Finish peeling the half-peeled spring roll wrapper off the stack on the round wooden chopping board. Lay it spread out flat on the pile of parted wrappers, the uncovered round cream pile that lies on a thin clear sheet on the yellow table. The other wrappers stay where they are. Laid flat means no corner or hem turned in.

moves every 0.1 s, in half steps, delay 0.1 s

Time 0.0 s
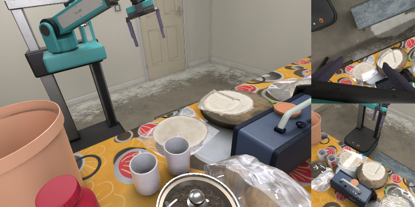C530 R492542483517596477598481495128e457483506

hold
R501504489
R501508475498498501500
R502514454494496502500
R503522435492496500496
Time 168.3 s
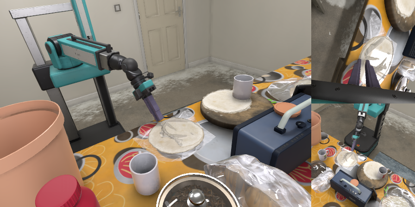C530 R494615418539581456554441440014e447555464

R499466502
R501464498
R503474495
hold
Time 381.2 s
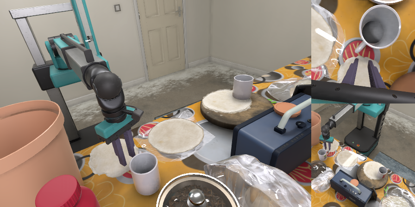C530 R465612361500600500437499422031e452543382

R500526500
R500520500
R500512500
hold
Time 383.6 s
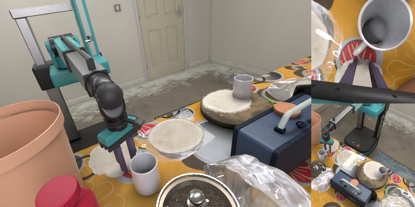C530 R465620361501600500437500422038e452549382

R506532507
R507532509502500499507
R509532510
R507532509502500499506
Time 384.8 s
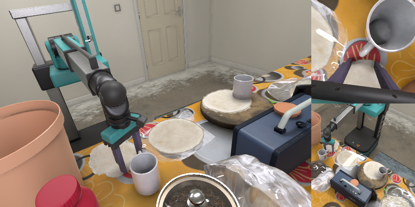C530 R467620363501600500437500422071e454549384

R508532508
R506532507502500499505
R508532508
R506530507
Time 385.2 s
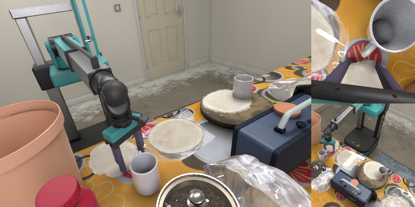C530 R468620364500600500437500422081e455549385

R506528507
hold
hold
R499500504
R494496510
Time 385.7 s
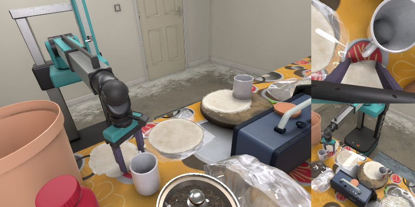C530 R468620365500600500437500422081e455549385

R483480513
R472462518
R466454520
R462458519
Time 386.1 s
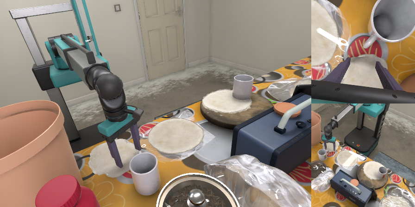C530 R464614368501600500437501422082e451545388

R460460520
R460462521
R464468520
R471474514
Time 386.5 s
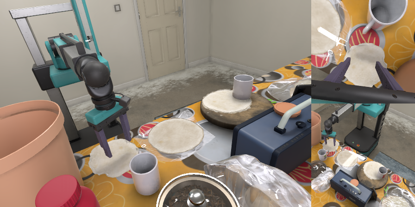C530 R456606372501600500437501422082e443537393

R482486509
R492496502
hold
hold
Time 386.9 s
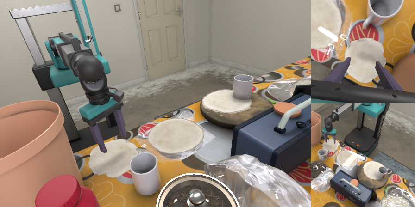C530 R453603374501600501437501422082e440534395

hold
R495502505500504500500
R491504511500508500500
R486506516500514500500
R483508519500520500497
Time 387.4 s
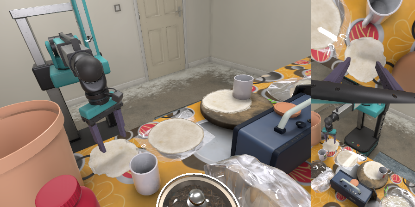C530 R452604375501600501435501424082e439534396

R479510522500528500500
R476510525501532502500
R477512527501536502500
R477512527500538500500
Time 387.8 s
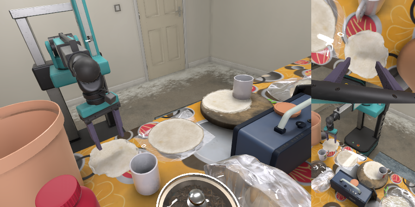C530 R448606379500600500422501437082e435536401

R476510525500538500496
R476510525500536500500
R478512525500530500500
R479512522502522499500
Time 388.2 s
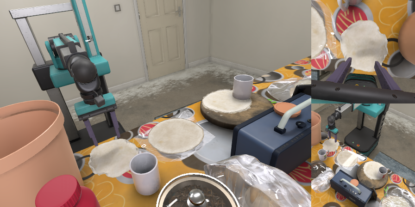C530 R443608385500600500408500461075e430538406

R484512517502514501500
R489514513501508502500
R494518508
R497524503500500500503
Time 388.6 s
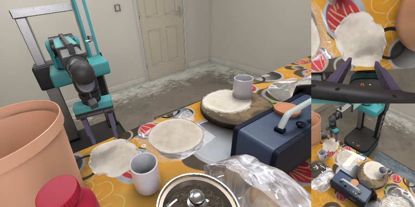C530 R439611389500600501404500472075e427540410

R500528500
R500528500500500500505
R500524500
R500520500
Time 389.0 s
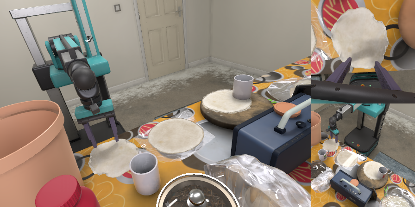C530 R439616389500600500404500472080e427545411

R500512500
hold
hold
hold
R500502500
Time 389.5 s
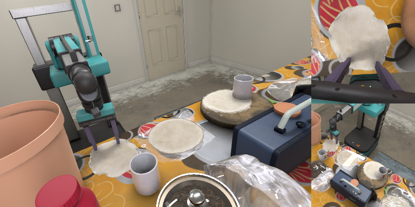C530 R439619389500600500404500472080e427547411

R500504500
R500506500
R500506500
R500508500
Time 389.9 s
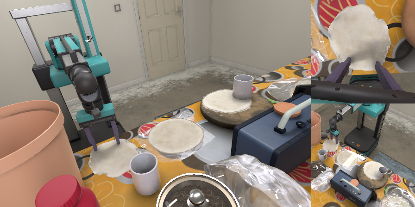C530 R439620389500600500404500472080e427548411

R500508500
hold
R502510499
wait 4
R499508502500498500500
R496510507500494500500
